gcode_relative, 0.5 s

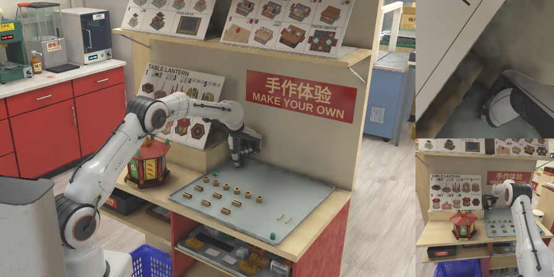R 804 -332 28, -1 1 -100, 94 -35 -1, 2, tips 22 50 177, 22 85 178, 9 62 106, -14 57 94, -30 55 85. Base. Camera -814 -572 831, 90 21 -39, 22 -97 0

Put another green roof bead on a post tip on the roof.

G91 G1 X0.6 Y-0.7 Z9.0 A0.0 B0.0 C0.0 S0.0
M100 (thumb) 1.0 9.4 -3.5
M100 (index) 1.8 -9.8 -3.6
M100 (middle) 0.1 0.1 -7.6
M100 (ring) 0.1 -0.1 -6.6
M100 (little) 0.9 1.0 -6.6
